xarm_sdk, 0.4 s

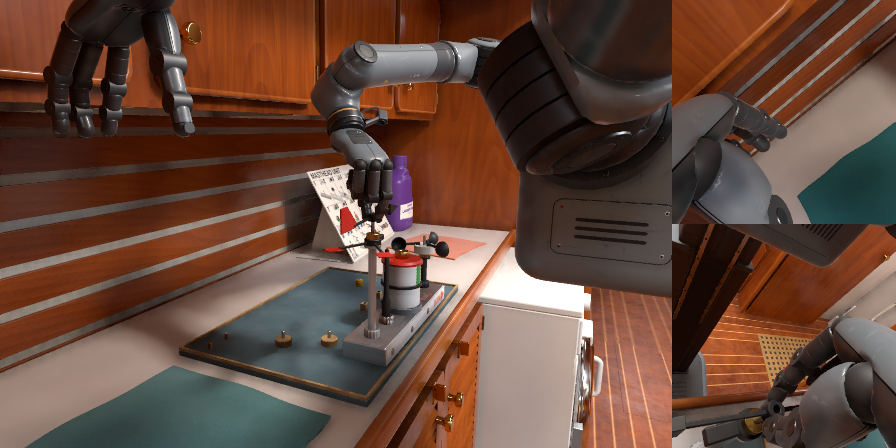R 379 -54 259, 0 1 -100, -80 60 0, 1, tips 17 34 124, 25 58 125, 6 45 64, -14 43 56. L 429 335 397, 0 0 -100, -100 0 0, 96, tips 17 13 122, 29 -106 123, 6 -107 125, -18 -107 121. Base. Camera 48 630 390, 49 -85 -20, -87 -50 -1
right.set_servo_cartesian([379.3, -53.8, 258.8, 179.9, 0.5, -127.0])
right.set_gripper_position(12)
right.move_thumb(16.9, 33.9, 123.6)
right.move_index(24.5, 58.5, 124.6)
right.move_middle(5.6, 44.9, 63.7)
right.move_ring(-13.6, 43.2, 56.1)
left.set_servo_cartesian([428.5, 334.9, 397.5, -179.7, -0.2, -90.0])
left.set_gripper_position(850)
left.move_thumb(16.9, 12.6, 122.0)
left.move_index(29.1, -106.0, 123.5)
left.move_middle(5.6, -106.9, 124.6)
left.move_ring(-18.0, -107.0, 121.0)
base.move(0.0, 0.0, 0.0)

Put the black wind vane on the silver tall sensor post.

right.set_servo_cartesian([379.5, -53.8, 247.8, 179.9, 0.5, -127.0])
right.set_gripper_position(5)
right.move_thumb(20.6, 47.1, 119.4)
right.move_index(23.6, 45.8, 119.9)
right.move_middle(5.6, 44.9, 63.6)
right.move_ring(-13.5, 43.2, 56.1)
left.set_servo_cartesian([428.5, 334.8, 397.5, -179.7, -0.2, -90.0])
base.move(-0.1, 0.0, 0.0)
